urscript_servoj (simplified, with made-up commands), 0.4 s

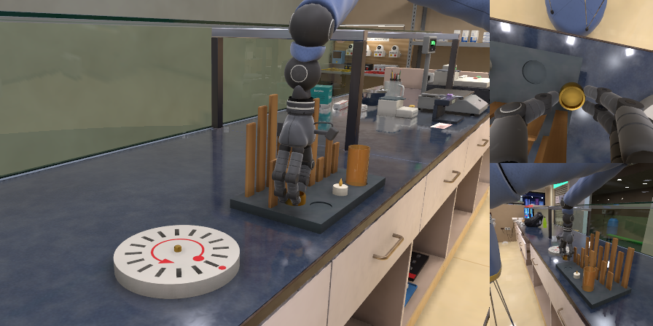R joints 113 23 -116 126 -63 8 100, 579 -28 80, 0 3 -100, 0 100 3, 40, tips 0 -33 176, 15 30 178, -15 30 178. Torso joints 615. Base. Camera 222 863 423, 46 -84 -28, -87 -49 2
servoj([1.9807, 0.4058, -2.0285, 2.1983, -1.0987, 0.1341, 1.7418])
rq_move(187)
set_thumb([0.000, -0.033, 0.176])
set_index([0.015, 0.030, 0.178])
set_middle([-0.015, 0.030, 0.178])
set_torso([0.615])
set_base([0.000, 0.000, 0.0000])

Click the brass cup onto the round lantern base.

servoj([1.9563, 0.2432, -1.9850, 2.0276, -1.0968, 0.1881, 1.7576])
rq_move(212)
set_thumb([0.000, -0.019, 0.172])
set_index([0.015, 0.021, 0.175])
set_middle([-0.015, 0.021, 0.175])
set_torso([0.614])
set_base([0.000, 0.000, 0.0001])
